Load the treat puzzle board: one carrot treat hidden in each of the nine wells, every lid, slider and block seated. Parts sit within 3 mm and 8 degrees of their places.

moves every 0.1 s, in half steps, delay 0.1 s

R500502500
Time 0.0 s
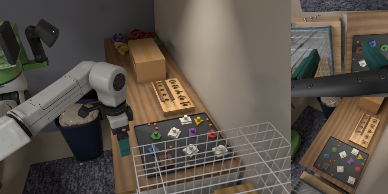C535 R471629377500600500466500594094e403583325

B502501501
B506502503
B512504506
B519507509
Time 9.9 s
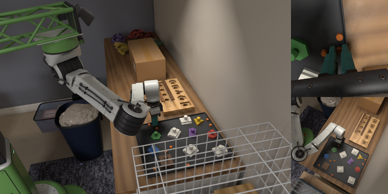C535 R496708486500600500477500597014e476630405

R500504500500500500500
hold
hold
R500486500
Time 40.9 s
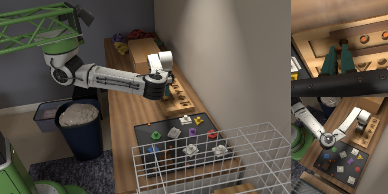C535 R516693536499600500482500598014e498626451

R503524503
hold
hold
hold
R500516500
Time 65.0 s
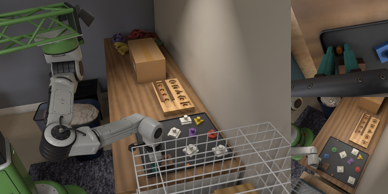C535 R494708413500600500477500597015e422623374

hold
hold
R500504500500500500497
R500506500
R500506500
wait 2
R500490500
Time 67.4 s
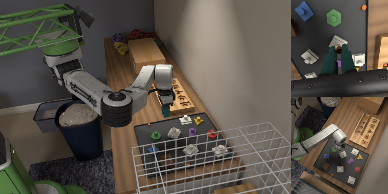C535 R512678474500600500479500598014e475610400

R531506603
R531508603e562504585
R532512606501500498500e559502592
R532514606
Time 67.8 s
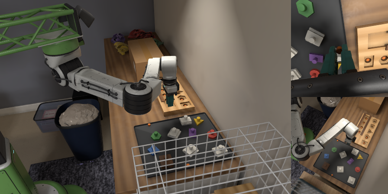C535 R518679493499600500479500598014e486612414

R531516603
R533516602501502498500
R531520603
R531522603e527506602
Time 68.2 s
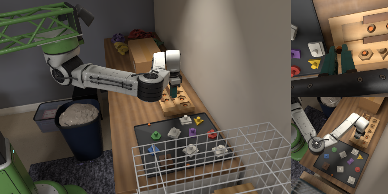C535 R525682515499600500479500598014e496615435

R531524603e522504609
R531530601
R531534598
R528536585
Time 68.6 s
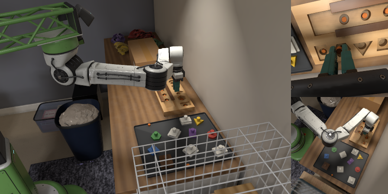C535 R531687537499600500480500598014e500618458

R523538570
R516538544
R508532522
R503520505
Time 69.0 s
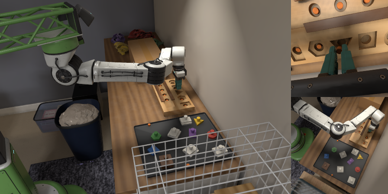C535 R536695552499600500480500598014e499623476

hold
hold
hold
R501510498500502500500e502494501
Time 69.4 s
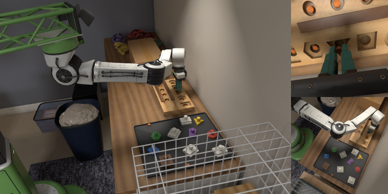C535 R536697553500600500480500598014e499624477

R501520498
R500524500
R500524500
R500518500
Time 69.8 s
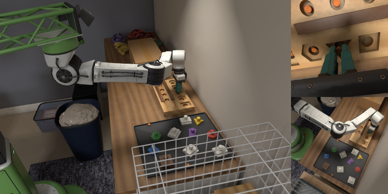C535 R536701553500600500481500598014e498626478

R500510500500500500503
R500504500
hold
hold
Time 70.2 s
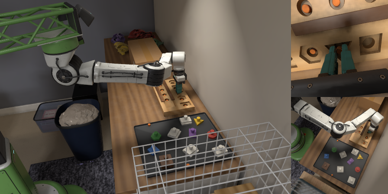C535 R536702553500600500480500598017e498627478

hold
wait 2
R498484499
R498468493500502500500
R499458463500512500500
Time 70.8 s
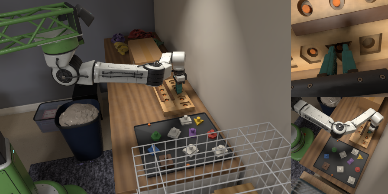C535 R536701553500600500480500598017e498626477

R497462431500522500507e511470424
R497468402500530500500
R495478392500534500500
R496486388500536500500
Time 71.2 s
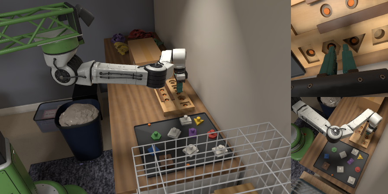C535 R536693540500600500494500600017e500621463

R495490387499536502500e482490392
R495492387499536502500e479486400
R496494388500536500500e473488403
R495496387500536500500e468490407
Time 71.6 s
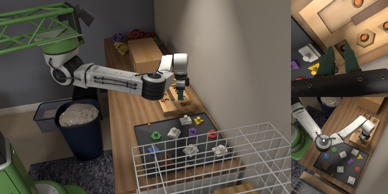C535 R535689513500600500524500597024e495620435

R495498387499538502500
R495498387499536502500
R496500388500536500500
R496502388500536500500e448492418
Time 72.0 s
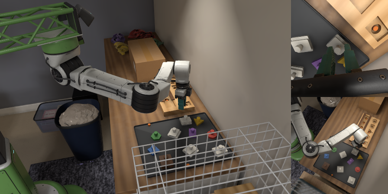C535 R534689493500600500546500589024e489620420

R493504388500536500500e449490427
R495504387499536502500e445496432
R496504388499536502500e442494435
R496504388500536500500
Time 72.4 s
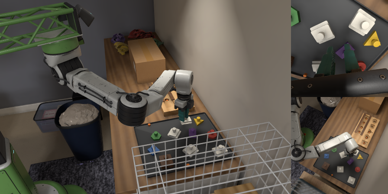C535 R533689469500600500568500574024e477620404

R496506388500536500500
R496508388500538500500
R496512388500536500500e446498458
R495516390500536500500e450496464
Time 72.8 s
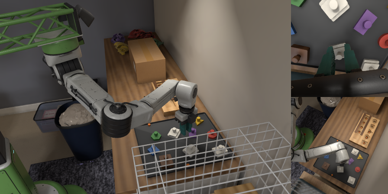C535 R533690445500600500585500553024e465620393

R495520390500536500500e453500469
R495524402500532500500
R496528419500524500500
R496532448497514500500
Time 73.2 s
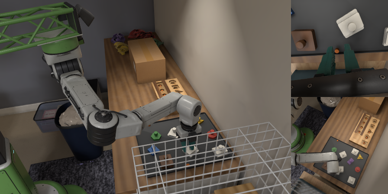C535 R532693422500600501595500530024e455621386

R499530473497506500500
R500520490
hold
R500502500500500500500
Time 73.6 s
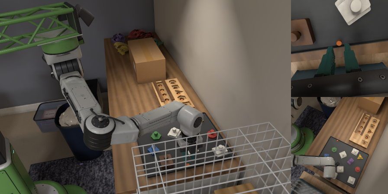C535 R531699415500600500597500523024e453625385

hold
hold
R499516502
R496534502
R497544500e502514504
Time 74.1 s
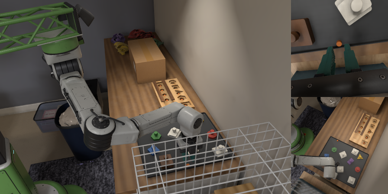C535 R531702415500600500597500523024e453626386

R500542500
R500530500
R499516502
R500506500
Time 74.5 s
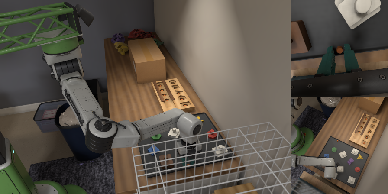C535 R531708415500600500597500523024e453629387

hold
R500504500500500500491
hold
hold
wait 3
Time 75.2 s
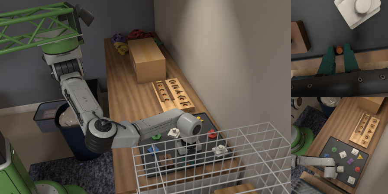C535 R531708415500600500597500523018e453629387

R497504500500500500497
hold
R498504499500500500497
hold
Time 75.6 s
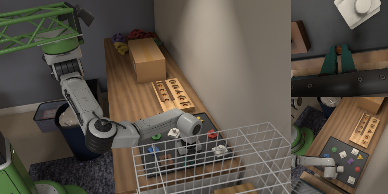C535 R531708415500600500597500523014e453629387

hold
R500488500
R499468504502498501500
R501442521500490500500
R501428542500480500500e511454496
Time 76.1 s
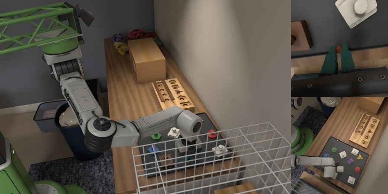C535 R531703416500600500597500525014e453628386

R501430568500474500500e525452505
R500442588500470500500e537460515
R502456602500468500500e543472523
R502466605502470501500e548478529
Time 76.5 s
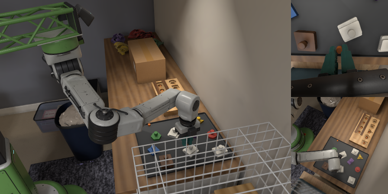C535 R531688434500600500589500546014e459618388

R502474608502470501500e553482536
R502480611500470500500e557484541
R501488612500468500500
R502488611500468500500
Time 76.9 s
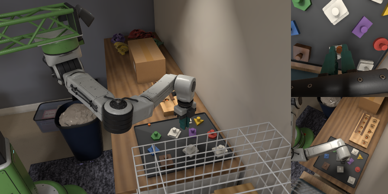C535 R532684454500600500578500562014e468616394

R502492611500470500500
R501496612502470501500e558494565
R501498612502470501500e555492568
R502500611500470500500e553490572
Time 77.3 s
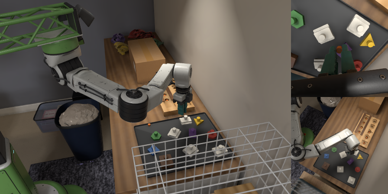C535 R532682481500600500560500580014e483615411

R500504611500470500500
R501502612501468498500
R501504612501468498500
R502506611500470500500e539498591
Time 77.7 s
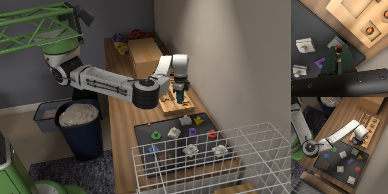C535 R532682504500600500540500592014e493616428

R502510611500470500500e535496596
R502510611501470498500e529496597
R501512612501470498500
R501514612500468500500
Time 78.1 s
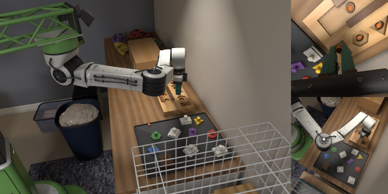C535 R532684525500600500522500598014e498616444

R501518609500468500500
R501518609501470498500e503504603
R502520611501470498500e497504611
R502526608501470498500e490506610
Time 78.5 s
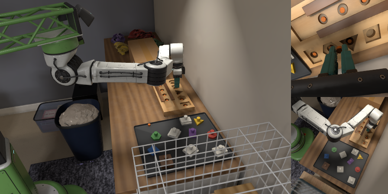C535 R532687548500600500499500600014e500619466

R502532595501474498500e485510604
R502532577501478498500
R501534550
R502532525501496498500
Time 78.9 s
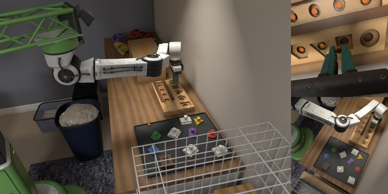C535 R533693567500600500481500598014e497621489

R501520508
hold
R500502500
hold
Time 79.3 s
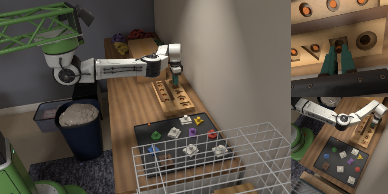C535 R533696569500600500481500598014e495624493

hold
R501516498500498500500
R501530498
R500538500
R500536500
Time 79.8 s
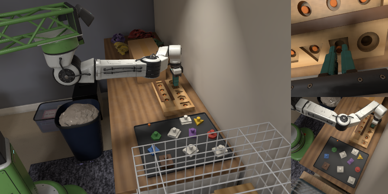C535 R533699569500600500480500598014e495625493

R500526500
R500514500500500500503
hold
hold
